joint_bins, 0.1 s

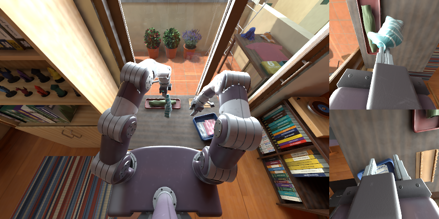R joints 10 25 45 80 23 34 -119, 447 -208 181, -1 22 -97, 100 0 -1, 46. L joints -23 43 9 76 -3 46 -77, 536 0 273, 10 0 -100, -97 20 -10, 3. Torso joints 828. Base. Head 0 57. Camera 13 -1 891, 54 0 -84, 0 -100 0

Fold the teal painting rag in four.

127 128 128 129 124 124 132 126 128 128 129 129 128 125 128 10 128 128 128 128 128 128
